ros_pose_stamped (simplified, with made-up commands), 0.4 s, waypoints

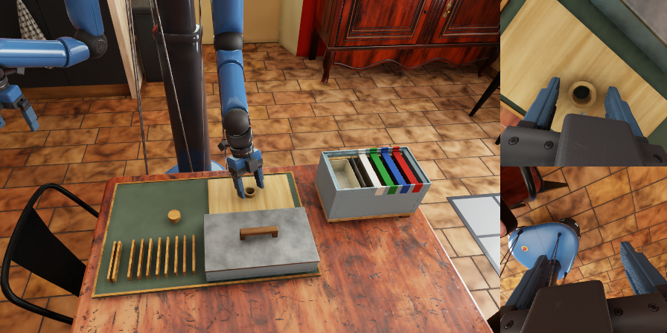R 364 -376 202, 0 0 -100, 0 -100 0, 94. L 402 316 42, 26 22 -94, 66 -75 0, 62. Base. Camera 1110 353 843, -71 -4 -70, -8 100 2
right_pose: {position: {x: 0.3643, y: -0.3758, z: 0.2018}, orientation: {x: -1.000, y: 0.000, z: 0.000, w: 0.000}}
right_gripper: {position: 0.0940}
left_pose: {position: {x: 0.4022, y: 0.3164, z: 0.0424}, orientation: {x: -0.922, y: -0.346, z: -0.163, w: 0.059}}
left_gripper: {position: 0.0618}
base: {forward: 0.0000, left: 0.0000, turn_left: 0.000}

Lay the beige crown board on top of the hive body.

right_pose: {position: {x: 0.3644, y: -0.3758, z: 0.2017}, orientation: {x: -1.000, y: 0.000, z: 0.000, w: 0.000}}
left_pose: {position: {x: 0.4023, y: 0.3174, z: 0.0341}, orientation: {x: -0.922, y: -0.346, z: -0.163, w: 0.059}}
base: {forward: 0.0001, left: 0.0002, turn_left: 0.001}
